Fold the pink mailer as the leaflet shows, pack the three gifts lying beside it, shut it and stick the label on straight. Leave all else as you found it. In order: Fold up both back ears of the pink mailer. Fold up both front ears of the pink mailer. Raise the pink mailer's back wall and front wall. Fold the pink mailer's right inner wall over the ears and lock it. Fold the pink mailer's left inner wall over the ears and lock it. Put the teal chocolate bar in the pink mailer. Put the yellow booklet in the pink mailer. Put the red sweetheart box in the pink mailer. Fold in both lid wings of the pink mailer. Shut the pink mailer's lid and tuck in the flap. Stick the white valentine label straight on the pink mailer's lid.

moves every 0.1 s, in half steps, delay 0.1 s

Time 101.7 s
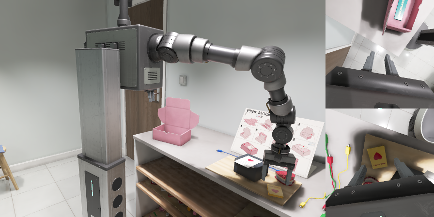C511 R630617450499600500406499534079e600493436 L486569650515598491447501415030e420474645

R498506502
hold
hold
hold
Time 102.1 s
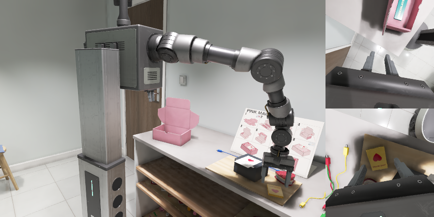C511 R629619450500600500406500534079e600494439 L485568650515598491447501415030e420474645

R500506496
R500516492500502500497
R498526490500504500500
R500532490500504498500
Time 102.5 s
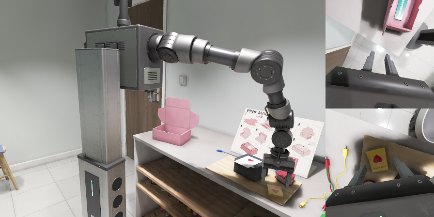C511 R629621449499600500406499535078e600496439 L486569650515598491447501415030e420474645

R500530494500502500497
R500524496500502500500
R500514500500500500497
hold
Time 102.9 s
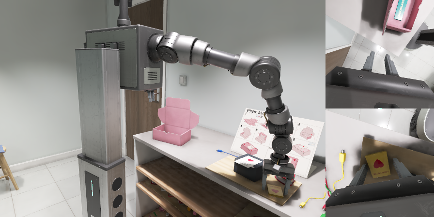C511 R629627448499600500407499537070e601501442 L486569650515598491447501415030e420474645

R500498500500500498497
R500498500
R500500500500500500497
hold
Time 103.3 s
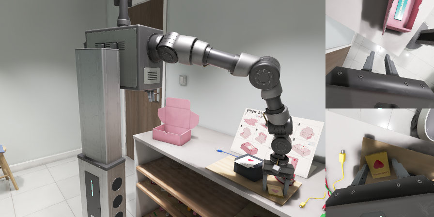C511 R629627448500600500407500537064e601501442 L485568650515598491447501415030e420474645

R500500500500500500497
hold
R500498500500500500497
hold
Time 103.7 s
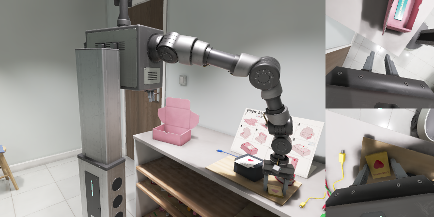C511 R629627448500600500407500537058e601501442 L486569650515598491447501415030e420474645

R500500500500500500497
hold
R500500500500500500497
hold
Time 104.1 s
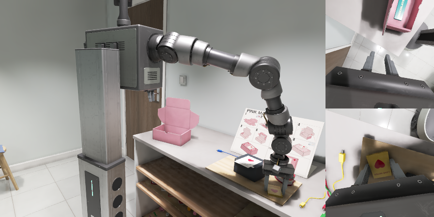C511 R629627448500600500407500537055e601501442 L486569650515598491447501415030e420474645

hold
R500492500500500500496
R500480500500500500509
R500456500
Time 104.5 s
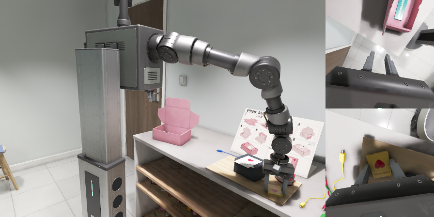C511 R630626448500600500407500537055e601501442 L486569650515598491447501415030e420474645

R498434500
R498410500
R496396502
R483406523500494500500
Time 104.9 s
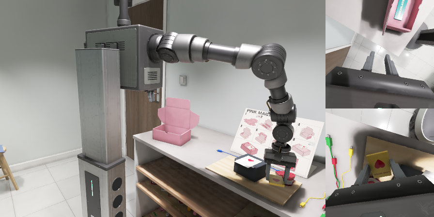C511 R630612448500600500407500537055e599491435 L486569650515598491447501415030e420474645

R464434555500486500500
R447468582500480502500
R439490594500478502500
R435500596500476502500
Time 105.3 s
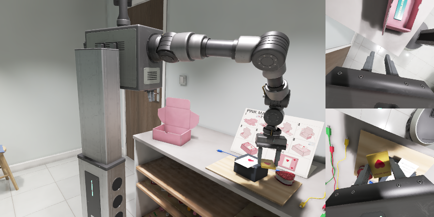C511 R620600462500600500403500525055e596484428 L485568650515598491447501415030e420474645

R435502596500474500500
R435502596500476500500
R433502596500476500500e528520557
R433502596500476502500e528522565
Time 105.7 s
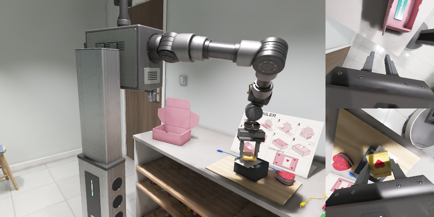C511 R608600478500600500401500511055e599487434 L486568650515598492447501415030e420474645

R435500598500474502500
R433502596500474502500
R435502596500476500500
R433502596500476500500
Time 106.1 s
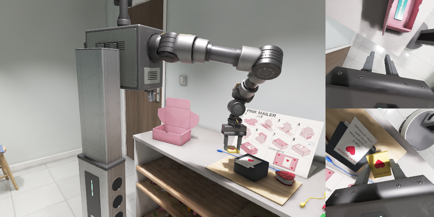C511 R595601498500600500400500493055e605492448 L486569650515598491447501415030e420474645

R433500596500476500500
R435500594500476500500e510528612
R435502596500474500500e504526618
R435502596500474500500e496524622
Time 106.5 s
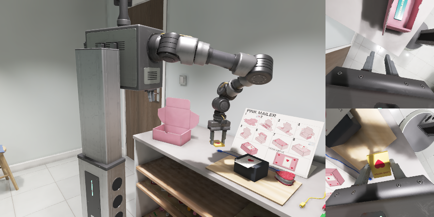C511 R582601517500600500403500476055e608499469 L486569650515598492447501415030e420474645

R435500596500476500500
R435498596500476500500
R435498596500476500500
R435500596500476500500
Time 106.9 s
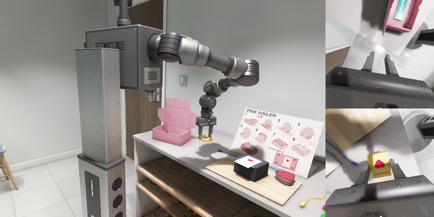C511 R569601537500600500409500459055e606504493 L486569650515598492447501415030e420474645

R433500596500476500500e458512615
R433500596500476500500e452506614
R435500596502476500500e447504606
R435500594502476500500
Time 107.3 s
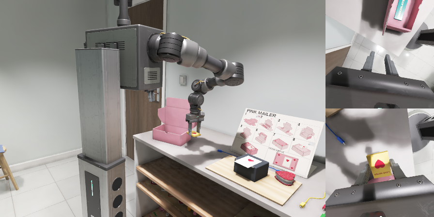C511 R555601556500600499417500445055e597506517 L486569650515598492447501415030e420474645

R435500594500474500500
R435498596500474500500
R435498596502476500500
R433498596502476500500
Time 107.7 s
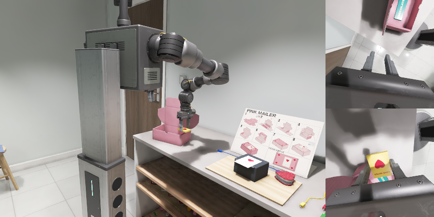C511 R542601576500600499428499431055e584507536 L486569650515598491447501415030e420474645

R435500596500476500500
R435506594500476500500e406494575
R439520590502476500500e402500565
R452544570502482500500
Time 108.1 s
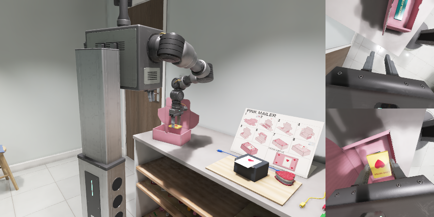C511 R527603597500600499442499418055e562507555 L485569650515598491447501415030e420474645

R473572539502490500500
R492574512
R502558500
R504532498
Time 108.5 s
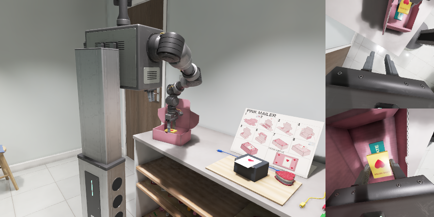C511 R524615602500600500446500416055e552513558 L485569650515598491447501415030e420474645

L500500498
hold
R500500498
hold
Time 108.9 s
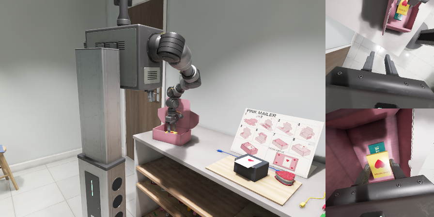C511 R524617602500600500446500416055e550516557 L485569650515598491447501415030e420474645

R500502498
R500512500
R500522500
R500532500
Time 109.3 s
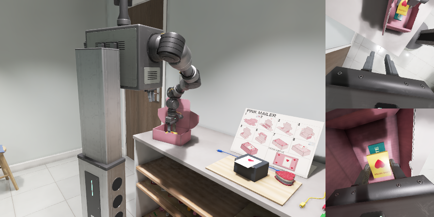C511 R524619602500600500446500416055e550516557 L486569650515598491447501415030e420474645

R500534498
R500530498
R500522500500500500515
hold
